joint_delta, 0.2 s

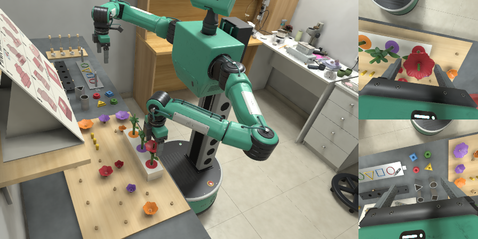R joints 96 57 -79 117 -80 102 -117, 496 -264 267, 0 0 -100, 2 100 0, 110. L joints 81 68 -78 120 89 -95 51, 485 341 170, -1 0 -100, 1 100 0, 84. Torso joints 610. Base. Camera 880 1002 922, -47 -63 -62, -86 50 15

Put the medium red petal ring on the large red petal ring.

L512494510494513483491500 B500500500
